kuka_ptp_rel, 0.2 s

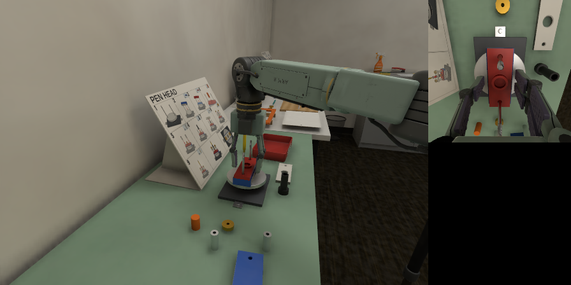R joints -45 104 85 99 75 93 49, 730 -54 881, 0 0 -100, -97 25 0, 56. Torso joints 590. Camera 761 541 1186, 9 -92 -38, -100 -9 -2

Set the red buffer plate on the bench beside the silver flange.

PTP_REL {A1 -0.01, A2 -0.09, A3 0.11, A4 0.06, A5 0.10, A6 -0.11, A7 -0.01}
